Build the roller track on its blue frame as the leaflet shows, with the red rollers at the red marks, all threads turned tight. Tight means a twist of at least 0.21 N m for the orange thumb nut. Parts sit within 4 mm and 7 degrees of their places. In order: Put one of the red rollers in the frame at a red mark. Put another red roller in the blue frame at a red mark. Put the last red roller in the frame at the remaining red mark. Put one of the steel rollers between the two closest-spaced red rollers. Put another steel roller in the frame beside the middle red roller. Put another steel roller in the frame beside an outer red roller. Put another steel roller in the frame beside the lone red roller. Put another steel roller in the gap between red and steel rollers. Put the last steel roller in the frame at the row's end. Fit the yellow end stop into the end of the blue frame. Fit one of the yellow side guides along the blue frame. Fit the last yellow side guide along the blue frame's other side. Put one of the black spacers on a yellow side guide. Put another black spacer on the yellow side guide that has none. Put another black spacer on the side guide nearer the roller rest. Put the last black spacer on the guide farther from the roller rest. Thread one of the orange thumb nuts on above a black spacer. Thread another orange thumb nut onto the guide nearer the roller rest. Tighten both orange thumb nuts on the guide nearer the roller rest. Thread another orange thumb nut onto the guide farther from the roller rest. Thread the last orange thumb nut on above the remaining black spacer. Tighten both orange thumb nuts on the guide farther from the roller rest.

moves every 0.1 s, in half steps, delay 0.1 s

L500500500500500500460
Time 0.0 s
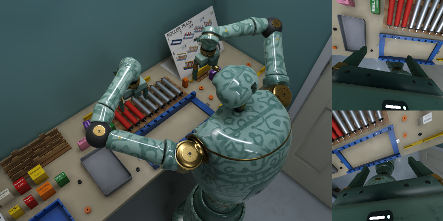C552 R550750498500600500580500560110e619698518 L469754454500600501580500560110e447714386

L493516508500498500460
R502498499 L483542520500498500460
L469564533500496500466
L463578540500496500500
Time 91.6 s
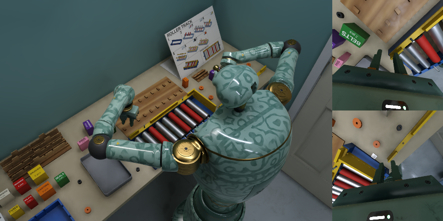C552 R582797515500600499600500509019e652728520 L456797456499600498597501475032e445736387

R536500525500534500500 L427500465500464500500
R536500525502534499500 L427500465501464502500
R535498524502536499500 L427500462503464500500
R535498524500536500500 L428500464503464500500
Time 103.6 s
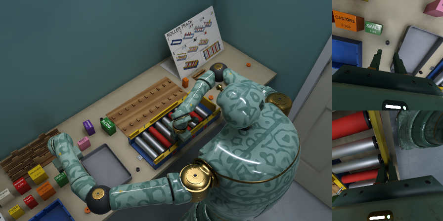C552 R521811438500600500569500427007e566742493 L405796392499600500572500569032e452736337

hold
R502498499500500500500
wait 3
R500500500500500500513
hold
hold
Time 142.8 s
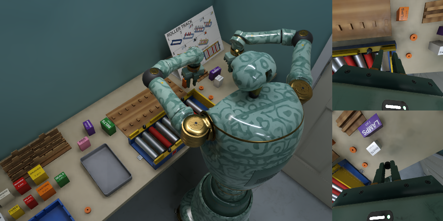C552 R597792548500600500592500540016e664720527 L541796525500600500592500540037e492731472

L566512574
L553532564
L536560544
L520570522
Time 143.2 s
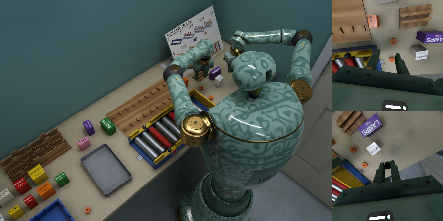C552 R597792548500600500592500540016e664720527 L555799540500600499592500540041e514736481

L508564509
L502544501
L498518499
hold
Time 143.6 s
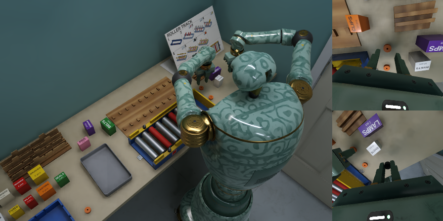C552 R597792548500600500592500540016e664720527 L558813543500600500591500540041e522745481

L498500499
hold
hold
hold
L501516498
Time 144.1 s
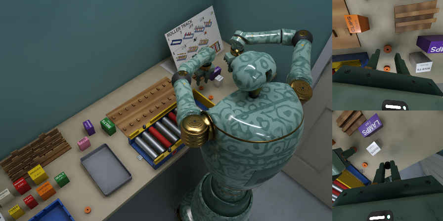C552 R597792548500600500592500540016e664720527 L557813543500600500591500540041e522745481

L503532497500502500500
L503536497
L500532500
L501530498
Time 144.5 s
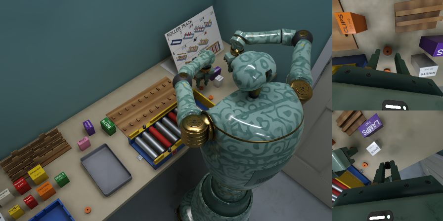C552 R597792548500600500592500540016e664720527 L558819543500600500592500540041e523748481

L498526499
L498516499
hold
hold
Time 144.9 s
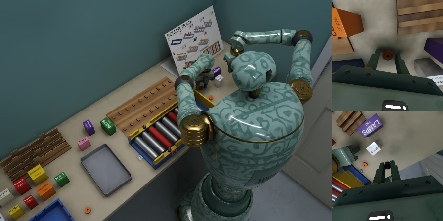C552 R597792548500600500592500540016e664720527 L558824543500600500592500540041e525752480

hold
L501498498500500500460
L501498498500500500460
L500498500500500500473
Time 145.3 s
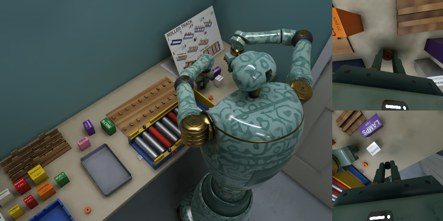C552 R597792548500600500592500540016e664720527 L558824543500600500592500540026e525752480

hold
L501484498
L501458498
L498432499
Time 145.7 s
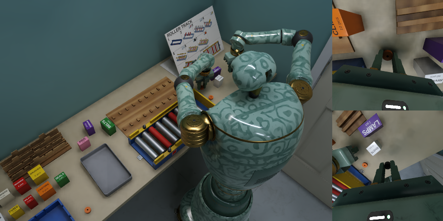C552 R597792548500600500592500540016e664720527 L558820543500600500592500540026e524749481

L498414499
L491406492
L474412481e447440494
L453432468
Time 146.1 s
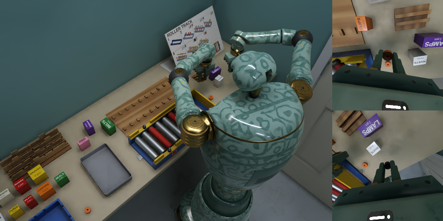C552 R597792548500600500592500540016e664720527 L556803542500600501592500540026e518741481

L433460456
L419482447
L415490443
L415494443
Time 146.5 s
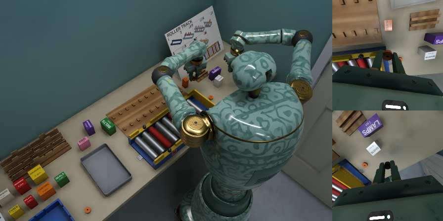C552 R597792548500600500592500540016e664720527 L539795531500600501592499539026e494732473

L415494443
L415496443
L415496443
L416496444
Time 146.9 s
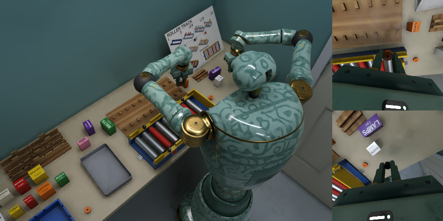C552 R597792548500600500592500540016e664720527 L522793520500600501592499539026e481731464

L416494444
L415494443
L416494444
L424496451
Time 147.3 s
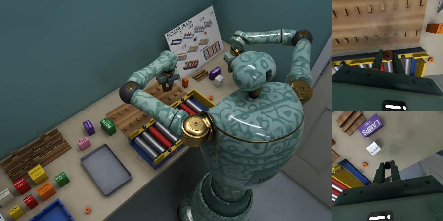C552 R597792548500600500592500540016e664720527 L504792509500600501592500539026e467730449

L437496460
L460498473
L483500489
L497500497
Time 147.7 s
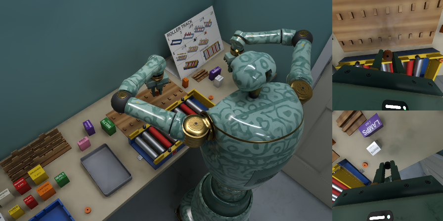C552 R597792548500600500592500540016e664720527 L492791501500600501592500539026e460730437

hold
hold
B499499504
B495496516
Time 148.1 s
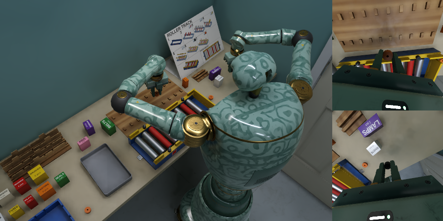C552 R597792548500600500592500540016e664720528 L492791501500600500592500540026e460730436

B489491533
B485487549
L503496494 B482484559
B481482564
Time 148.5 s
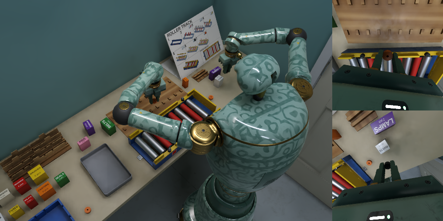C552 R588792544500600500587500550016e659720531 L489791486500600500587500550026e464730422

B481482563
B482484558
B486487547
B490491533
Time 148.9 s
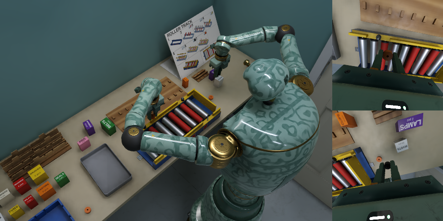C552 R575792537500600500576500565016e646720537 L488791462500600501576500565026e475730393

B495496515
hold
hold
hold
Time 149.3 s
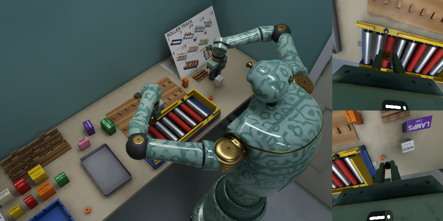C552 R571792535500600500573500568016e642720539 L488791456500600500573500568026e480730384

hold
R493502472
R480504442
R473506421
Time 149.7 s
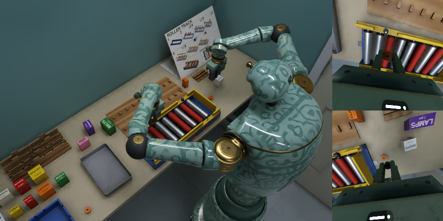C552 R570793531500600500573500568016e641720539 L489791456500600500573500568026e480730384

R470508409
R470510404
R468508405
R468508405
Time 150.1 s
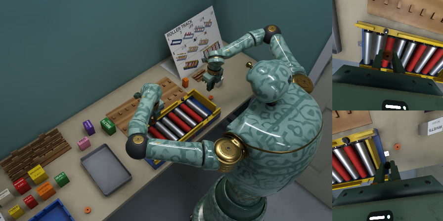C552 R562795509500600500573500568016e626721537 L488791456500600500573500568026e480730384

R468510405498498501500
R469512407
R472516415
R481526444500500500500
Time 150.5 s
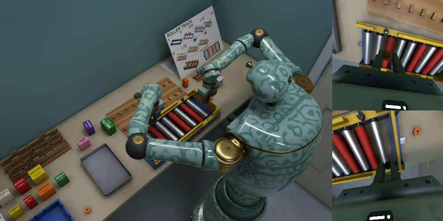C552 R556797491500600500573500569016e614723533 L488791456500600500573500568026e480730384

R491534473
R498522492
hold
hold
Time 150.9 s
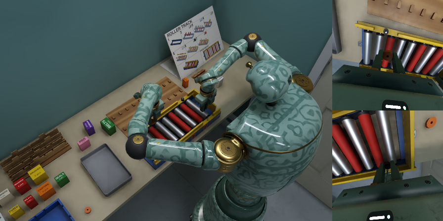C552 R554802485500600500573500569016e607726530 L488791456500600500573500568026e480730384

R500500500
R500500500
hold
hold
R516500475
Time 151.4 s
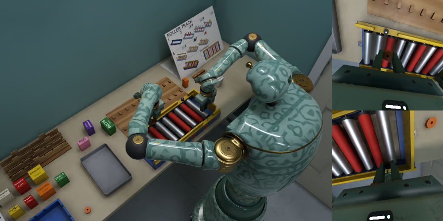C552 R554803485500600500573500569016e607727530 L488791456500600500573500568026e480730384

R529502451
R528506452
R519510466
R511508482
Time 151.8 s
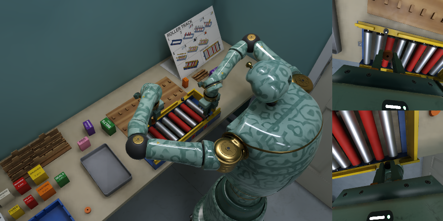C552 R559804477500600500573500569016e605728528 L488791456500600500573500568026e480730384

hold
hold
hold
R500502500
R500506500
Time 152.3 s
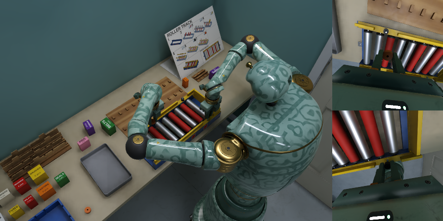C552 R560804476500600500573500569016e604728528 L488791456500600500573500568026e480730384

R502508499
R502508499
R500508500
R500510500
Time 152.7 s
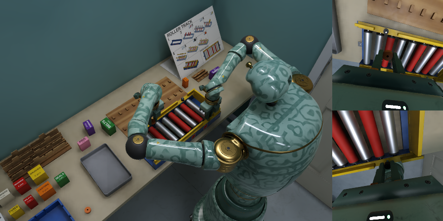C552 R560806475500600500573500569016e604729528 L488791456500600500573500568026e480730384

R502510499
R502510499
R499508498
R499508498
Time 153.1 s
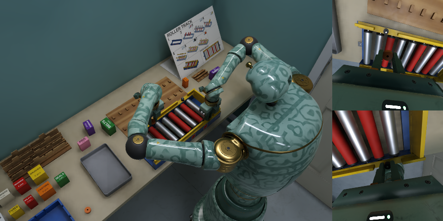C552 R560808476500600500573500569016e604731528 L488791456500600500573500568026e480730384

R502508499
R502510499
R500510500
R500508500
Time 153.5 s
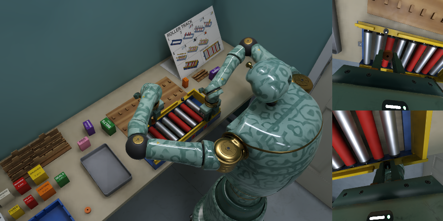C552 R560811475500600500573500569016e603732528 L488791456500600500573500568026e480730384

R500506500
hold
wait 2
R500500500
hold
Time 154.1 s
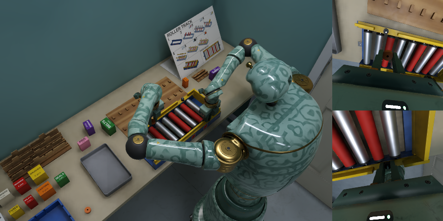C552 R560812475500600500573500569016e603733528 L488791456500600500573500568026e480730384

hold
hold
R500500500500500500510
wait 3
R502488499 L491502505
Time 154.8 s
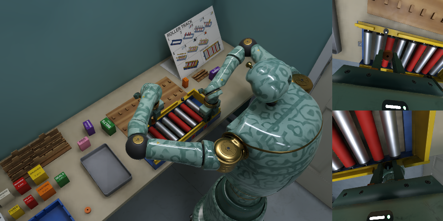C552 R560812476500600500573500569026e603733528 L488791456500600500573500568026e480730384

R503460501 L469508518
R506440518 L447512533
R511438547 L431516544
R517450573 L427518546
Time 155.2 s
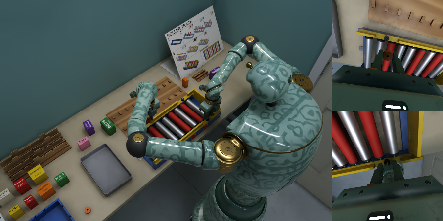C552 R560804477500600500573500569026e606728529 L482793460500600500573500568026e480732388

R522472594500500500500 L438514540501498502500
R524492602500500500516 L458508527
R523498604 L479502512
R523500604
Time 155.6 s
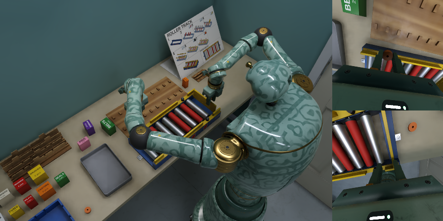C552 R565797499500600499572501569042e626722537 L468796469500600500573500569026e482735398

R522506603 L502500499
R519520593
R516552572
R510572545
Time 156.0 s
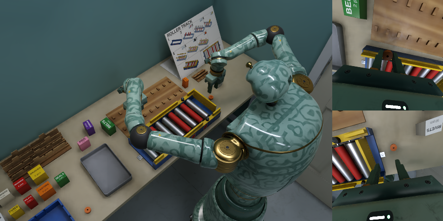C552 R569800519500600499572501569042e635722539 L468796469500600500573500569026e482735398

R504568519
R501548502
R501524497
hold
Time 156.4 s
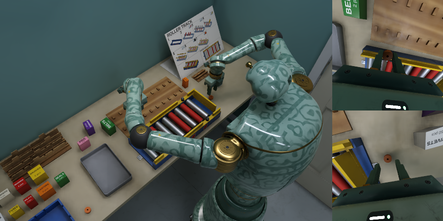C552 R570813525501600499572500569042e635730539 L468796469500600500573500569026e482735398

hold
hold
hold
R502516499
R502532499
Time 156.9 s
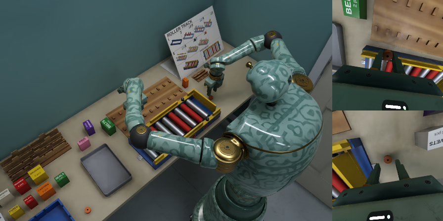C552 R570815525500600500572500569042e635730539 L468796469500600500573500569026e482735398

R502536499
R500532500
R500530500
R501526497
